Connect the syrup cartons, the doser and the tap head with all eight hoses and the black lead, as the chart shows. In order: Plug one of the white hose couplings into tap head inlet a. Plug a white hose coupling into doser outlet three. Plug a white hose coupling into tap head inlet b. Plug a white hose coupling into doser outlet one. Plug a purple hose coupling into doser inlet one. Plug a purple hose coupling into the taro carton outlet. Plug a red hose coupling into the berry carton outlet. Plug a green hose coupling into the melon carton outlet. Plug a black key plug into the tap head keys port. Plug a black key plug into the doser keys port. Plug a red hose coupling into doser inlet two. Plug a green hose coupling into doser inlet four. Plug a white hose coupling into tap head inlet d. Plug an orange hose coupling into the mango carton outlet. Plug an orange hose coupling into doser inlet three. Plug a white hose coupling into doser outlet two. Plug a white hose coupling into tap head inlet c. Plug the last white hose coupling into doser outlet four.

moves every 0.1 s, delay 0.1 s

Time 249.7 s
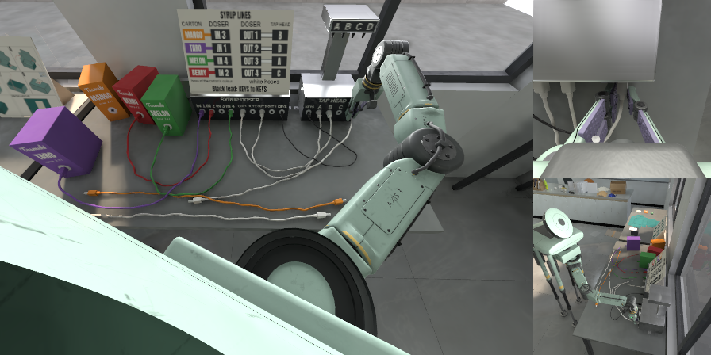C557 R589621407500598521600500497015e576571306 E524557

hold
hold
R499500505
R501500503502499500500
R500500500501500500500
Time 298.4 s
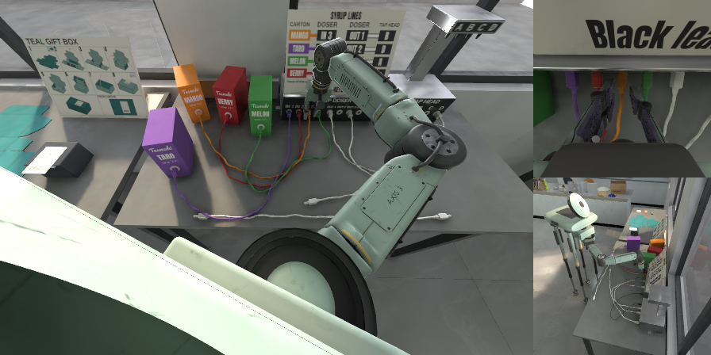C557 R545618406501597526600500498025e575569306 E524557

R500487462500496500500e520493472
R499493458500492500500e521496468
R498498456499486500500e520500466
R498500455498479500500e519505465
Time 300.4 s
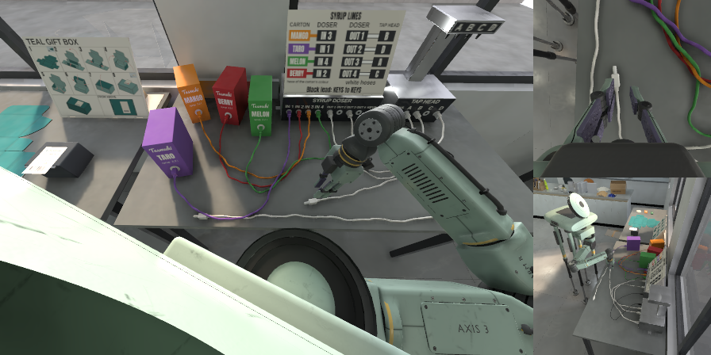C557 R541620316479598497485499599025e596581241 E524557

R500502494499496500500
hold
R500500500
hold
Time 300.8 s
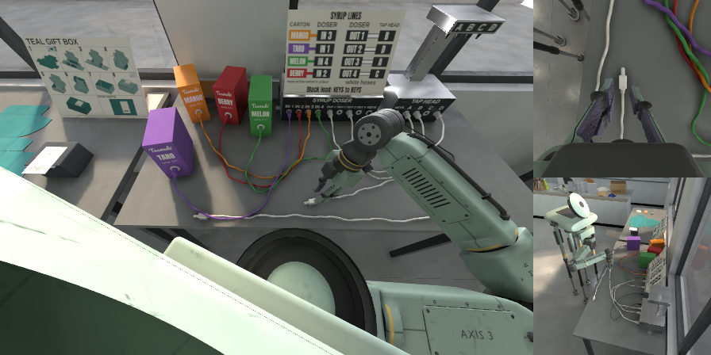C557 R541621314479598495480500598025e596581239 E524557

hold
hold
hold
R501505501
R501510501
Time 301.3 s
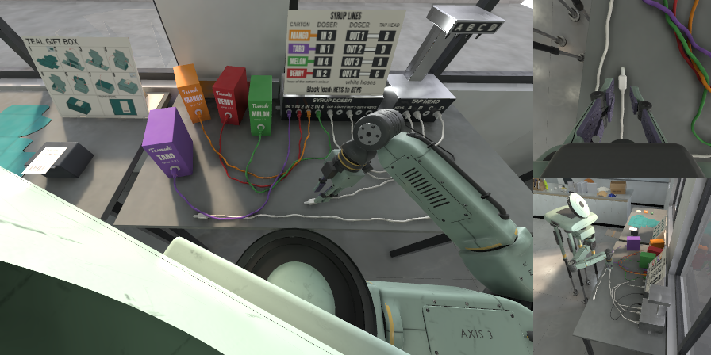C557 R541621314479598495480500598025e596581239 E524557

R501512501
R501513500
R501512500
R500511500
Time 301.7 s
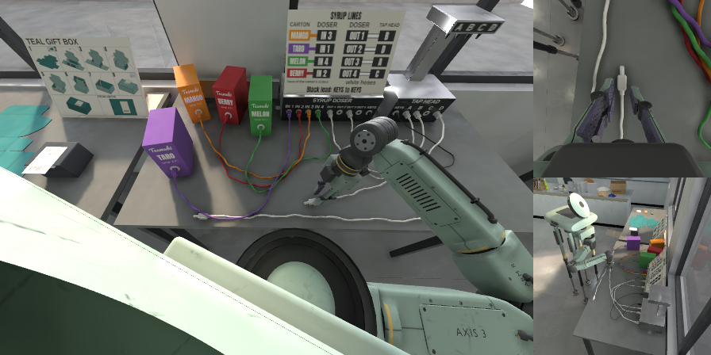C557 R541627314479598495480500598025e596584239 E524557

R500509500
R500508500
R500506500
R500505500
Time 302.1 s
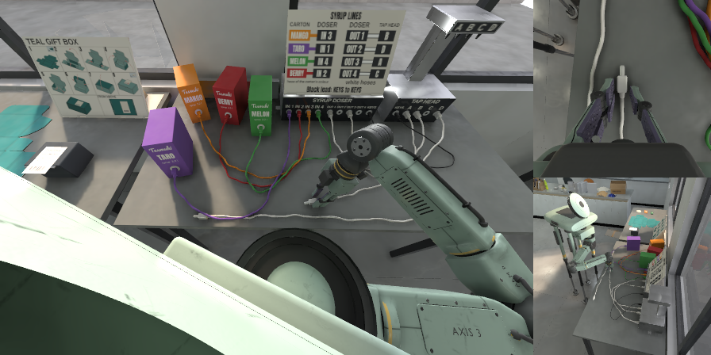C557 R541631314479598495480500598025e595587238 E524557

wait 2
R500500500
hold
R500500500500500500484
hold
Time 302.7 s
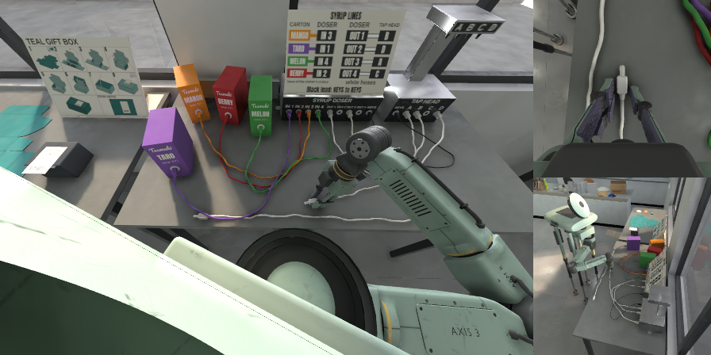C557 R541632314479598495480500598025e595587238 E524557

hold
hold
hold
hold
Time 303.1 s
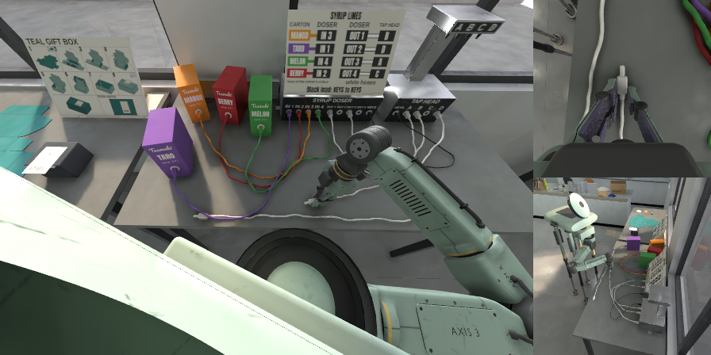C557 R541632314479598495480500598015e595587238 E524557

hold
hold
R500494501
R501487504e502490504
R505481511500501500500e503486509
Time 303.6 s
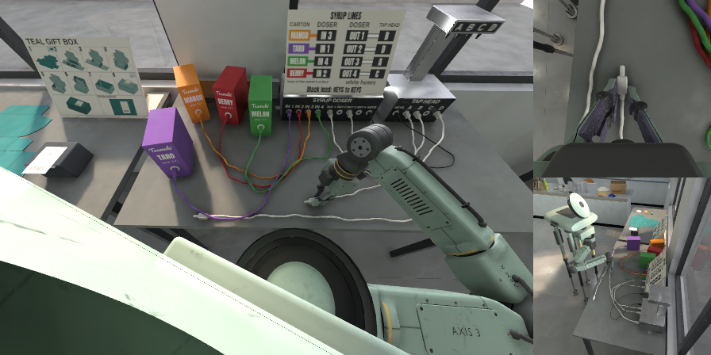C557 R541630314479598495480500598015e595587238 E524557

R509478519500503500500e503486514
R513480526500507500500e502486518
R514483531500512500500
R515488532500517500500
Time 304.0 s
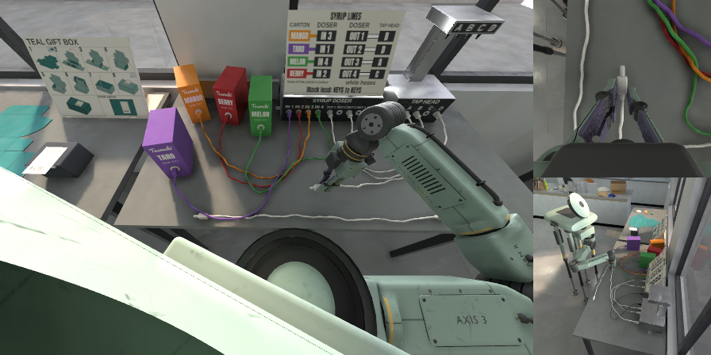C557 R546621324478598497488501599015e597580244 E524557

R515491532501522500500
R516492533501526500500e500489512
R516493534501527499500
R516495533500527499500
